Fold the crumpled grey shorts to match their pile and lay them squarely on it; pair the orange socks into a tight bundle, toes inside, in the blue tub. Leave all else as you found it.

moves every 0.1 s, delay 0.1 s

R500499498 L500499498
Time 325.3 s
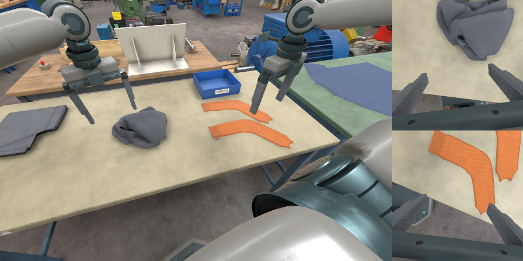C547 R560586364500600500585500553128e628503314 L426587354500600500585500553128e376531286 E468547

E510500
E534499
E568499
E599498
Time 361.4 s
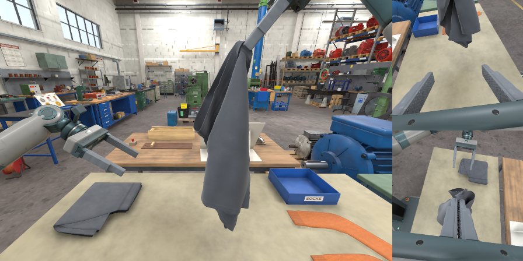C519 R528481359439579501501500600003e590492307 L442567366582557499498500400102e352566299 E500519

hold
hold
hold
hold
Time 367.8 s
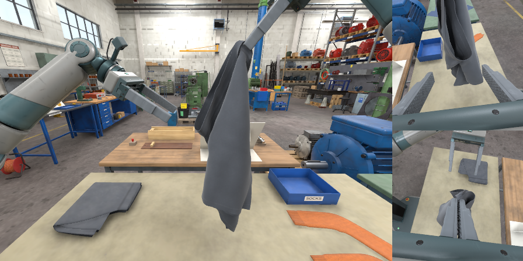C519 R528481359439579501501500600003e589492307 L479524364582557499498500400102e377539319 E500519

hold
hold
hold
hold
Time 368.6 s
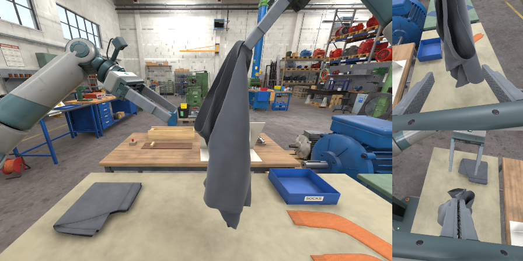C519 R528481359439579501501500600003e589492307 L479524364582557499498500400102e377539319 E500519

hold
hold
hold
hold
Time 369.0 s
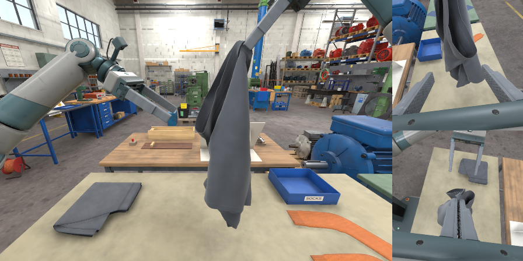C519 R528481359439579501501500600003e589492307 L479524364582557499498500400102e377539319 E500519

hold
hold
hold
hold
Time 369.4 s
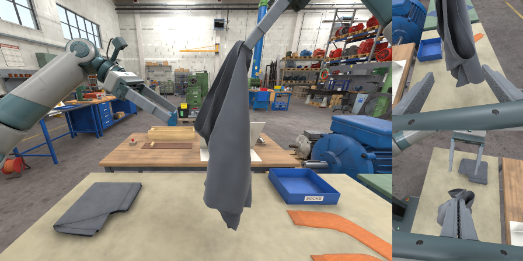C519 R528481359439579501501500600003e589492307 L479524364582557499498500400102e377539319 E500519

hold
hold
hold
hold
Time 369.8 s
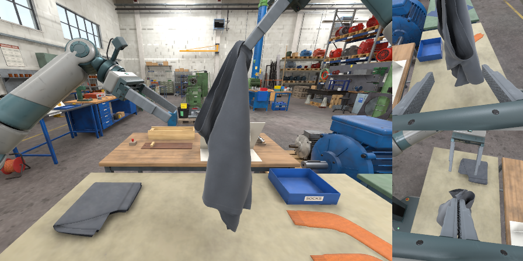C519 R528481359439579501501500600003e589492307 L479524364582557499498500400102e377539319 E500519

hold
hold
hold
hold
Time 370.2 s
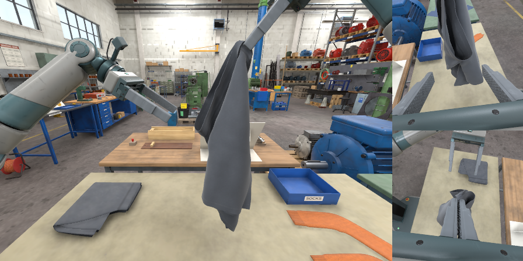C519 R528481359439579501501500600003e589492307 L479524364582557499498500400102e377539319 E500519

hold
hold
hold
hold
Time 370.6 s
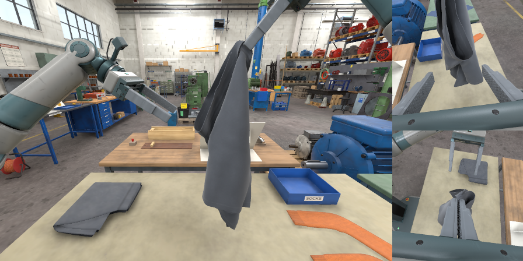C519 R528481359439579501501500600003e589492307 L479524364582557499498500400102e377539319 E500519

hold
hold
hold
hold
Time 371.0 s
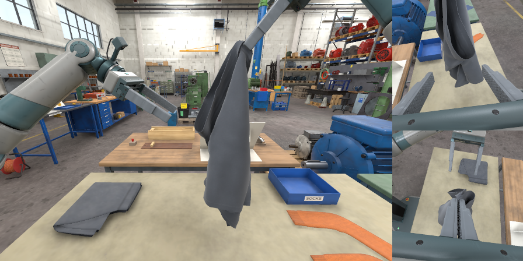C519 R528481359439579501501500600003e589492307 L479524364582557499498500400102e377539319 E500519

hold
L508500492500496502494
L515501485499493505490
L521502480499490507500
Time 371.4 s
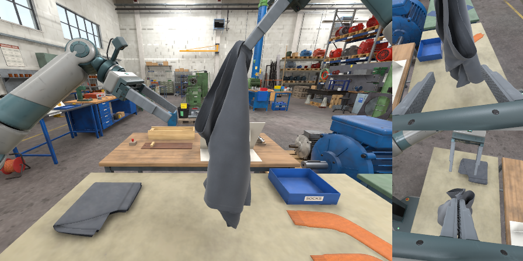C519 R528481359439579501501500600003e589492307 L481524362581559501502500400092e377538319 E500519

L523503480499489508496
L523505482500488508500
L522506485500488508496
L521507489499489507500
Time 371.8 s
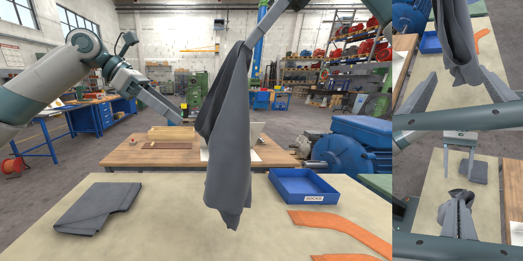C519 R528481359439579501501500600003e589492307 L488526357575565509513499401084e378532318 E500519

L521507492499489507500
L521509495e513485503
L521510497
L521513499
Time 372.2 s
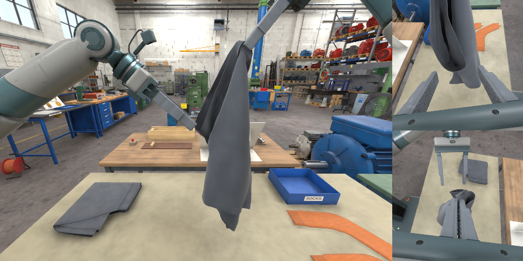C519 R528481359439579501501500600003e589492307 L495529355569570517524500403084e381526318 E500519

L520516500500499501496
L520520502
L518521503500500500500
L513515502
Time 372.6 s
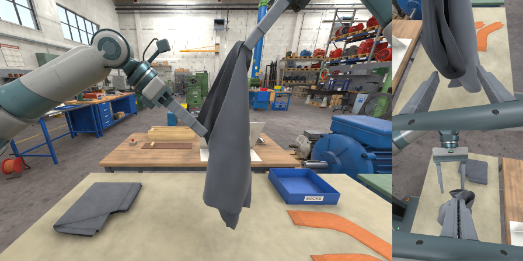C519 R528481360439579501501500600003e589492307 L501534356568571517524500403080e385528321 E500519

hold
hold
hold
hold
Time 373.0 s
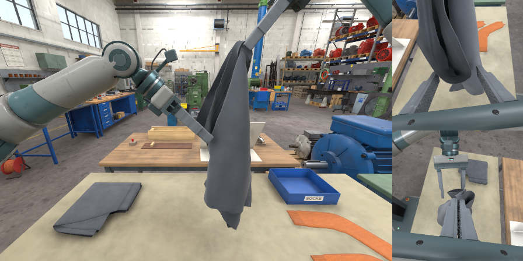C519 R528481359439579501501500600003e589492307 L503537356569571517524500403080e386529322 E500519

hold
hold
hold
hold
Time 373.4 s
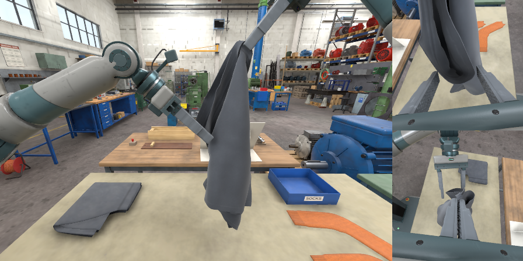C519 R528481359439579501501500600003e589492307 L503537356569571517524500403080e386529322 E500519

hold
L499500499
hold
hold
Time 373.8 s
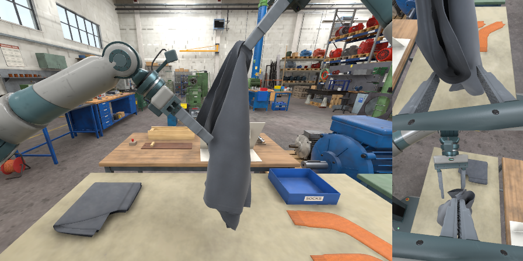C519 R528481359439579501501500600003e589492307 L503538357569571517524500403080e386529322 E500519

hold
hold
hold
hold
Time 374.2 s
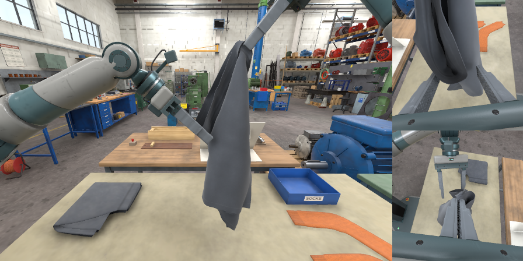C519 R528481359439579501501500600003e589492307 L503538357569571517524500403080e385529322 E500519

hold
hold
hold
hold
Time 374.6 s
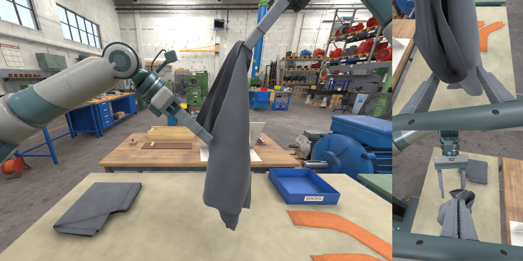C519 R528481359439579501501500600003e589492307 L503538357569571517524500403080e385529322 E500519

hold
hold
hold
hold
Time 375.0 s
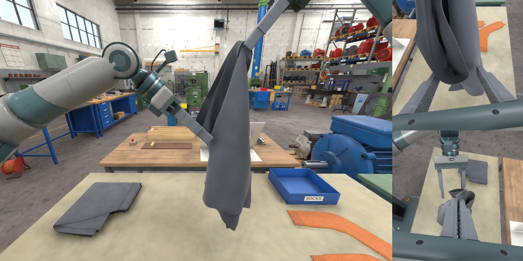C519 R528481359439579501501500600003e589492307 L503538357569571517524500403080e385529322 E500519

hold
hold
hold
hold
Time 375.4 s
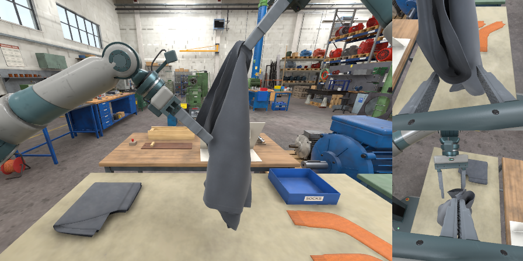C519 R528481359439579501501500600003e589492307 L503538357569571517524500403080e385529322 E500519

hold
hold
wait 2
L499500498500500500488
L498501498500500500475
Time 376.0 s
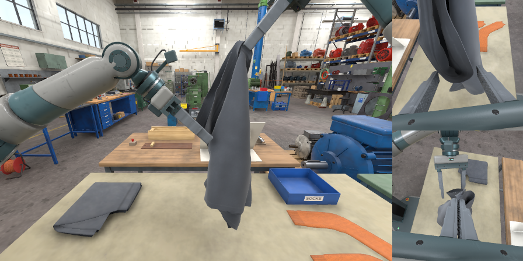C519 R528481359439579501501500600003e589492307 L503538357569571517524500403080e385529322 E500519

L496502498
L496503498
hold
hold
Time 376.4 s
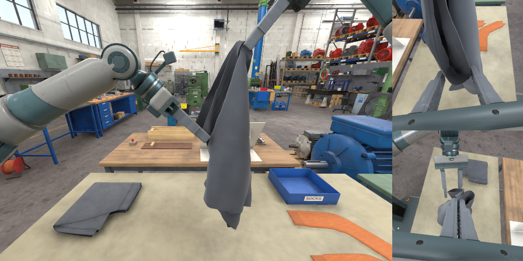C519 R528481359439579501501500600003e589492307 L502539356569571517524500403055e384530321 E500519

hold
L500499499500500500490
L500499499500500500490
L500499499500500500490
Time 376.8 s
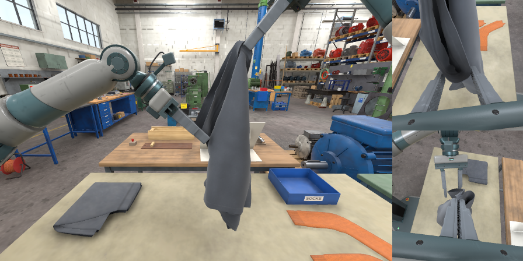C519 R528481359439579501501500600003e589492307 L502539356569571517524500403045e384530321 E500519

hold
L500499498501500500490
L500499498501500500490
L499499499500500500497
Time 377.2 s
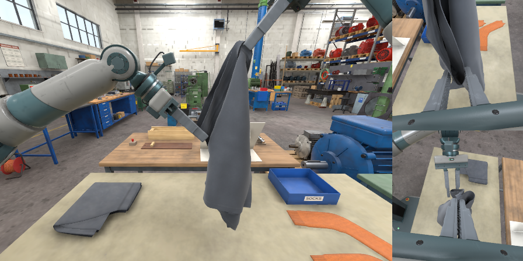C519 R528481359439579501501500600003e589492307 L502539356569571517524500403030e384530321 E500519

L499499499
hold
hold
L500499498500500500490
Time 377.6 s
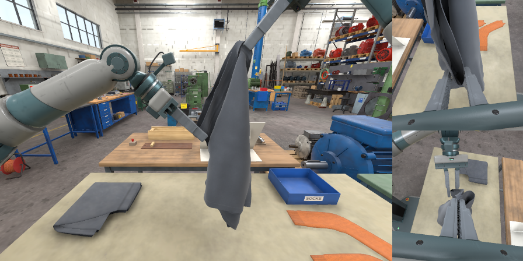C519 R528481359439579501501500600003e589492307 L502539357569571517524500403028e384530321 E500519

L500499498500500500490
L500499498501500500496
hold
hold
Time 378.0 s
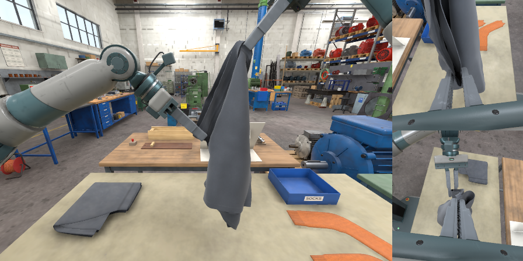C519 R528481359439579501501500600003e589492307 L502539356569571517524500403014e384530321 E500519

L500499499500500500500
L500499499500500500493
L500499499500500500493
hold
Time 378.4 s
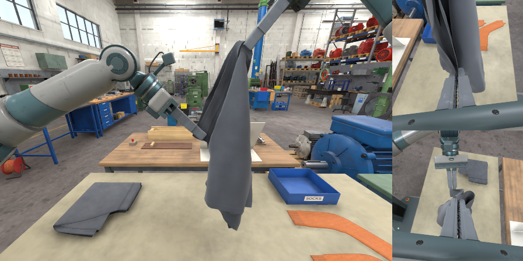C519 R528481359439579501501500600003e589492307 L502539357569570517524500403004e384530321 E500519

hold
hold
hold
hold
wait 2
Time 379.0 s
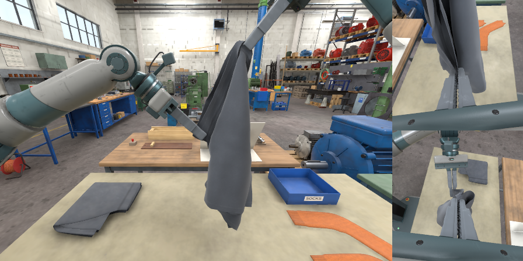C519 R528481359439579501501500600003e589492307 L502539357569570517524500403004e384530321 E500519

hold
hold
hold
hold
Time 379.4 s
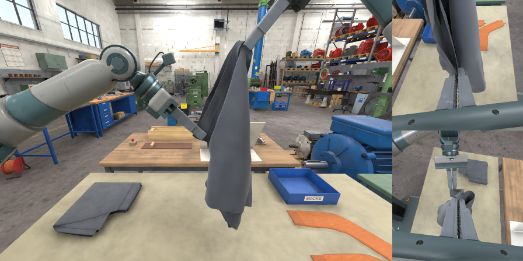C519 R528481359439579501501500600003e589492307 L502539357569570517524500403004e384530321 E500519

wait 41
R501506495500500499500 L491492497500502502500
R502513493500500497500e513508500 L481486495499503505500
R503520491500500496500e519510500 L474480494499505507500
R504522490500500496500 L471479493499505508500
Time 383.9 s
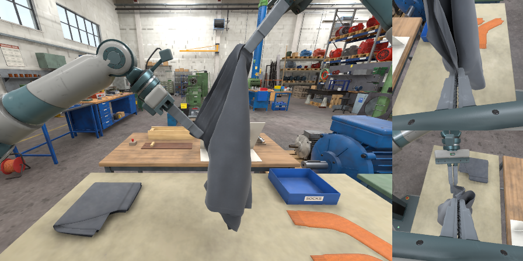C519 R528485358441581501501500600003e593494307 L497536356566573515521501402004e384528320 E500519

R504523490500500496500 L470479493499506508500
R504523491500500495500 L470479493499506508500
R504523491500500495500 L469478494499506508500e500484493
R503523491500500495500 L469478494499506508500e501481492
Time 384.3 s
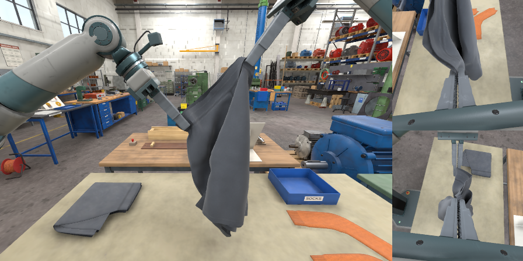C519 R529492356445584501502500600003e599498306 L488529354561579510515501401004e383524318 E500519

R504522490500500495500 L469477493499506508500e502482493
R504522490500499495500 L470478493499506508500
R504522490499500495500 L470478493499505508500
R504523491499500495500 L470479493499505508500
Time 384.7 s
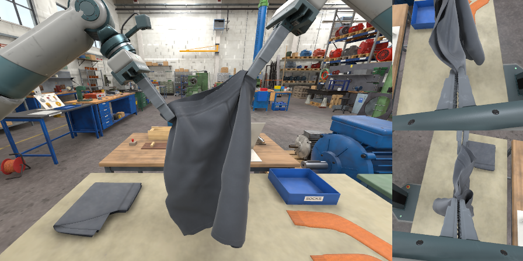C519 R531500353450587501501499600003e604501306 L478523353554584505508501400004e383518316 E500519

R504523491500500495500 L469478494499506508500
R504523491500500495500e511508499 L469478493499506508500
R504523490500500495500e510508498 L469478493499506508500e505478490
R503521490500500495500e509507499 L471479493500505508500e504475487
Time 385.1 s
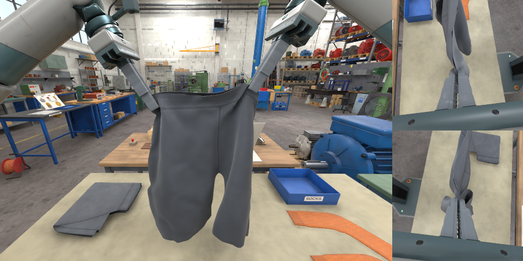C519 R532509350456590501501500600003e608503306 L467515351546589500501500400004e385513313 E500519

R503515493e505506500 L479484494500504506500e503480489
L488490496
hold
R501500499
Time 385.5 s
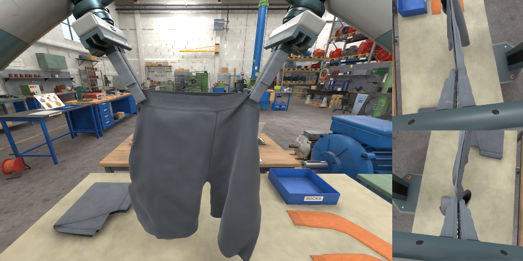C519 R532512349457590501502500600003e610505305 L463512350542591499498500400004e385507311 E500519

hold
hold
hold
hold
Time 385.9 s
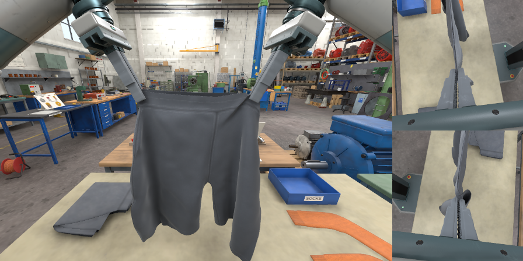C519 R532512349457590501502500600003e610505305 L463512350542591499498500400004e385507310 E500519

hold
L499499499
hold
hold
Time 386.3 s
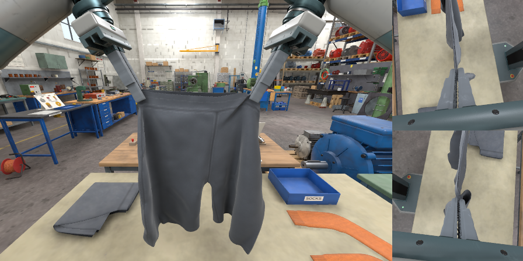C519 R532512349457590501502500600003e610505305 L463512350542591499498500400004e385507310 E500519

hold
hold
hold
hold
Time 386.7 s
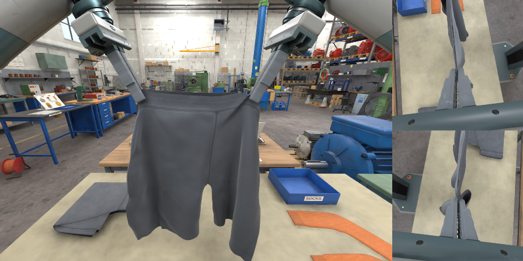C519 R532512349457590501502500600003e610505305 L463512350542591499498500400004e385507310 E500519

hold
hold
hold
hold
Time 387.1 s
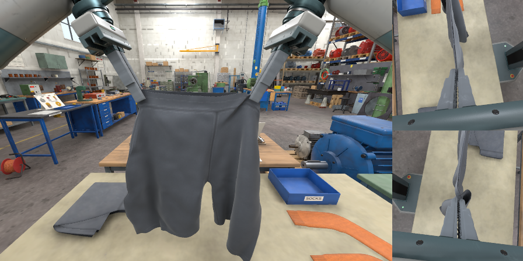C519 R532512349457590501502500600003e610505305 L463512350542591499498500400004e385507310 E500519

hold
hold
hold
hold
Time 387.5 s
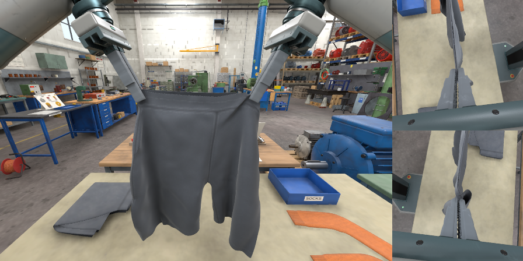C519 R532512349457590501502500600003e610505305 L463512350542591499498500400004e385507310 E500519

hold
hold
hold
hold
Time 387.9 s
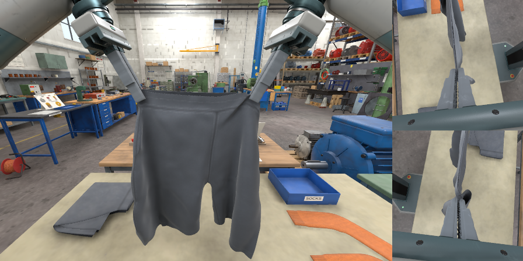C519 R532512349457590501502500600003e610505305 L463512350542591499498500400004e385507310 E500519

hold
hold
hold
hold
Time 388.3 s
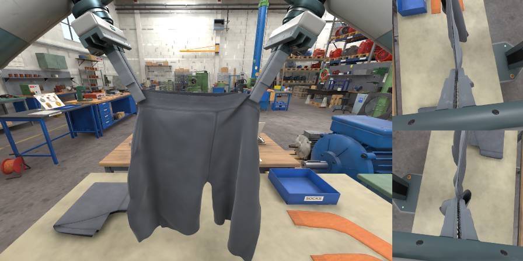C519 R532512349457590501502500600003e610505305 L463512350542591499498500400004e385507310 E500519

hold
hold
hold
hold
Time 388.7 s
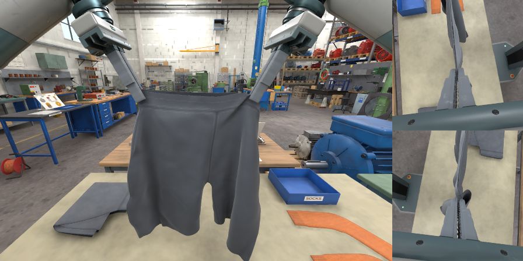C519 R532512349457590501502500600003e610505305 L463512350542591499498500400004e385507310 E500519

hold
hold
hold
hold
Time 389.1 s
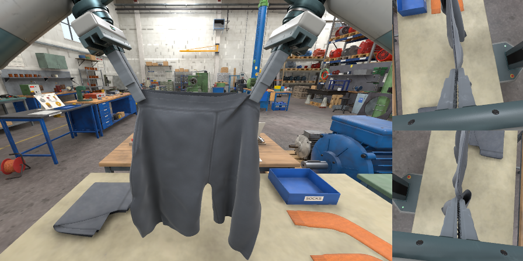C519 R532512349457590501502500600003e610505305 L463512350542591499498500400004e385507310 E500519

hold
hold
hold
hold
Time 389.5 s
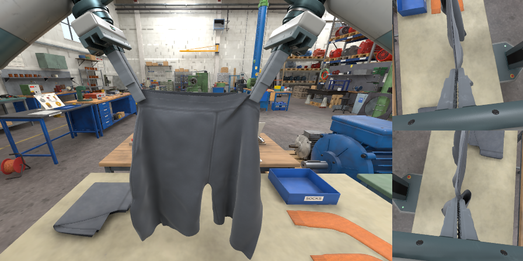C519 R532512349457590501502500600003e610505305 L463512350542591499498500400004e385507310 E500519

hold
hold
hold
hold
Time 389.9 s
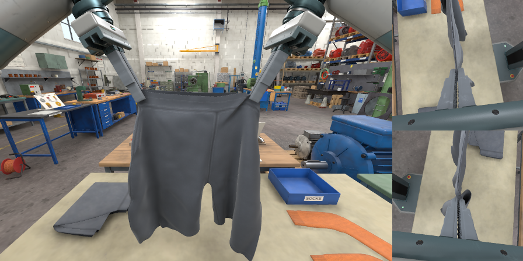C519 R532512349457590501502500600003e610505305 L463512350542591499498500400004e385507310 E500519

hold
hold
hold
hold
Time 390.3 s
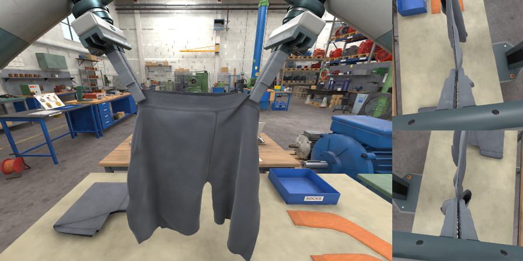C519 R532512349457590501502500600003e610505305 L463512350542591499498500400004e385507310 E500519

hold
hold
hold
hold
